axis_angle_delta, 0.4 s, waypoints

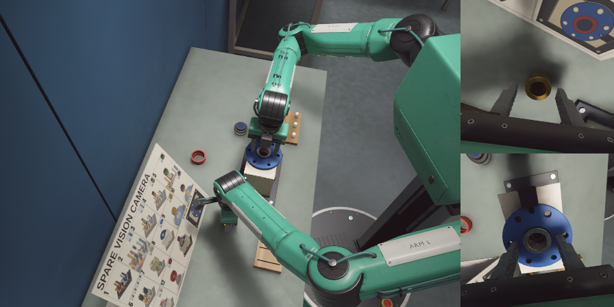R 453 -217 174, 1 0 -100, -91 42 0, 59. L 598 -67 45, 0 0 -100, -17 -99 0, 60. Base. Camera 724 383 1115, -14 -54 -83, -98 21 3

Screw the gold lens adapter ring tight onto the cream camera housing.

right position: 0.0 0.0 0.0
left position: 0.0 -0.1 -2.1; rotation: -0.13 -0.99 -0.03 0.3; gripper: 1.0
base: 0.0 0.0 0.0
